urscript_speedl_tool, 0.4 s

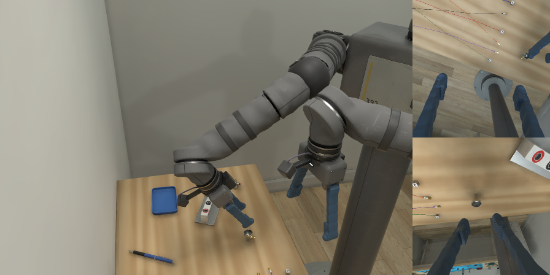R 92 743 753, 53 83 17, -29 -1 96, 44. L 224 597 609, 0 100 0, -37 0 93, 124. Camera 1648, 0 55 84, 100 1 0

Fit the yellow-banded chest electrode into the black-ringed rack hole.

speedl(in_tool([0.011, -0.005, 0.031, 0.01, -0.02, 0.00]), a=5) # right
rq_move(165) # right
speedl(in_tool([0.000, 0.000, 0.000, 0.00, 0.00, 0.00]), a=5) # left
rq_move(0) # left
